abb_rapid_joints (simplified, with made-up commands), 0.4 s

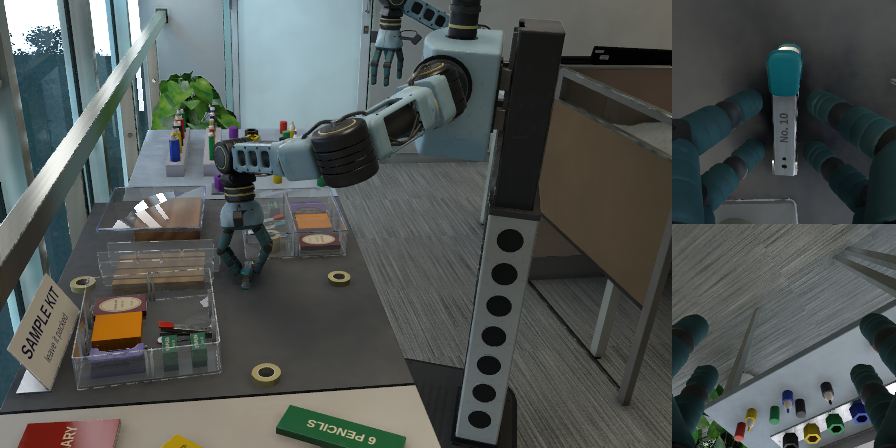R joints 118 107 -89 135 105 -115 -49, 271 -388 1061, 0 0 -100, 17 98 0, 90, tips 19 -53 131, 19 53 131, -19 53 131, -19 -53 131. L joints 66 70 -86 106 -105 88 55, 398 368 825, -16 17 -97, 95 31 -10, 26, tips 19 21 131, 19 -21 131, -19 -21 131, -19 21 131. Torso joints 682. Base. Camera -32 1424 1451, 21 -88 -42, -97 -25 4
T_ROB_R: MoveAbsJ [117.7,107.0,-88.8,135.1,105.0,-115.2,-48.6], v10, fine, tool0;
T_ROB_R: g_MoveTo 90.2;
T_ROB_R: Set_thumb [18.6,-53.1,131.1];
T_ROB_R: Set_index [18.6,53.4,131.0];
T_ROB_R: Set_middle [-18.6,53.4,131.2];
T_ROB_R: Set_ring [-18.6,-53.3,131.3];
T_ROB_L: MoveAbsJ [66.5,70.1,-85.8,105.6,-105.3,88.1,54.9], v10, fine, tool0;
T_ROB_L: g_MoveTo 25.5;
T_ROB_L: Set_thumb [18.6,21.0,130.7];
T_ROB_L: Set_index [18.6,-20.7,131.0];
T_ROB_L: Set_middle [-18.6,-20.9,131.4];
T_ROB_L: Set_ring [-18.6,20.8,130.9];
Set_torso [682.5];
Set_base [0.0,0.0,0.0];

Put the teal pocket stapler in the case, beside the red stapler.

T_ROB_R: Set_thumb [18.6,-53.3,131.0];
T_ROB_R: Set_middle [-18.6,53.3,131.2];
T_ROB_R: Set_ring [-18.6,-54.0,131.2];
T_ROB_L: MoveAbsJ [66.4,70.0,-85.8,105.6,-105.5,87.9,55.1], v10, fine, tool0;
T_ROB_L: g_MoveTo 16.7;
T_ROB_L: Set_thumb [18.6,17.0,130.7];
T_ROB_L: Set_index [18.6,-15.7,131.0];
T_ROB_L: Set_middle [-18.6,-14.9,130.4];
T_ROB_L: Set_ring [-18.6,15.8,131.0];
Set_base [0.1,0.1,0.0];
